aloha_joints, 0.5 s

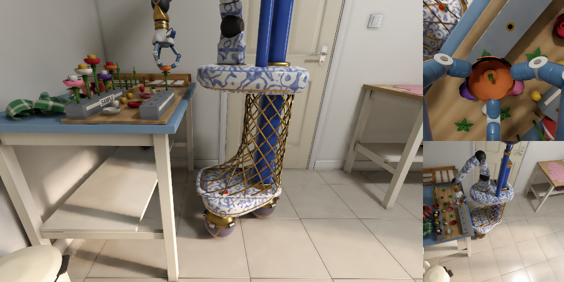R joints -60 20 -45 131 41 40 -26, 365 158 956, -3 20 -98, 99 16 0, 46, tips 0 -35 135, 26 14 133, -26 15 133. Torso joints 573. Base. Camera 167 1120 1015, -1 -92 -39, -100 1 1
[-1.041, 0.343, -0.788, 2.295, 0.718, 0.706, -0.460, 0.33, 0.000, -0.035, 0.135, 0.026, 0.014, 0.133, -0.026, 0.015, 0.133, 0.573, 0.000, 0.000, 0.000]

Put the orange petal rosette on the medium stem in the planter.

[-1.040, 0.344, -0.788, 2.295, 0.719, 0.705, -0.461, 0.36, 0.000, -0.038, 0.138, 0.028, 0.016, 0.133, -0.028, 0.017, 0.134, 0.573, 0.000, 0.000, 0.000]
